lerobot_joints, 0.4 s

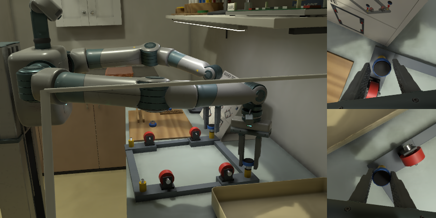R joints 89 28 -96 44 -86 85 -39, 798 -355 74, -1 0 -100, -82 57 1, 40. L joints 95 3 -112 51 -71 76 77, 761 23 74, 0 0 -100, 55 -84 0, 54. Torso joints 662. Base. Camera 401 -1333 594, 10 95 -29, 99 -11 -3
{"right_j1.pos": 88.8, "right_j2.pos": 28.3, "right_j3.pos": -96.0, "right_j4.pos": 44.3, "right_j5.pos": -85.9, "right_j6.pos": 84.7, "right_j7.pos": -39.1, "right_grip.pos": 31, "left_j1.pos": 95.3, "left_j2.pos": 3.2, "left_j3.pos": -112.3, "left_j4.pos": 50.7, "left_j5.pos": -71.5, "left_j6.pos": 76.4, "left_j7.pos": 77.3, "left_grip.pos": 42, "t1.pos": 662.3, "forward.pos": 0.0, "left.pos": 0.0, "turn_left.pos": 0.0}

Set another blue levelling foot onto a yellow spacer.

{"right_j1.pos": 88.8, "right_j2.pos": 28.6, "right_j3.pos": -96.3, "right_j4.pos": 44.8, "right_j5.pos": -85.6, "right_j6.pos": 84.2, "right_j7.pos": 17.6, "right_grip.pos": 0, "left_j1.pos": 95.3, "left_j2.pos": 3.2, "left_j3.pos": -112.3, "left_j4.pos": 50.7, "left_j5.pos": -71.4, "left_j6.pos": 76.5, "left_j7.pos": 77.3, "left_grip.pos": 42, "t1.pos": 662.2, "forward.pos": 0.1, "left.pos": 0.1, "turn_left.pos": 0.0}
